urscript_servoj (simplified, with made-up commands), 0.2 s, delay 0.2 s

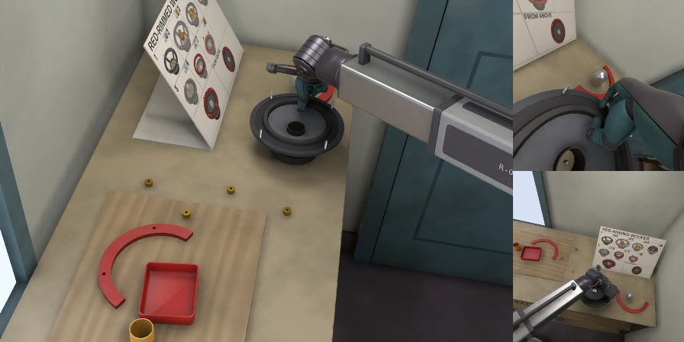R joints 26 82 202 -31 -62 62, 689 -400 83, -1 3 -100, 20 -98 -3, 5, tips 18 29 104, 18 65 104, 7 33 77, -8 29 70, -16 30 61. Torso joints 703. Base. Camera 383 818 1059, 23 -68 -70, -92 -37 7
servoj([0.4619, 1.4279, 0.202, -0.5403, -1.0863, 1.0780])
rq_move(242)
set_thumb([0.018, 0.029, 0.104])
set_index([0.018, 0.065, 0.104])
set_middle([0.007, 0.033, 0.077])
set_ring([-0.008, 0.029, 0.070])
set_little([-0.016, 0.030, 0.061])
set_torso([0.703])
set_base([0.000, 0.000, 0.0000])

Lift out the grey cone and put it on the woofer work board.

servoj([0.4615, 1.4508, 0.200, -0.5337, -1.1072, 1.0652])
rq_move(255)
set_thumb([0.017, 0.034, 0.101])
set_index([0.019, 0.059, 0.102])
set_middle([0.007, 0.032, 0.072])
set_ring([-0.008, 0.028, 0.065])
set_little([-0.016, 0.031, 0.058])
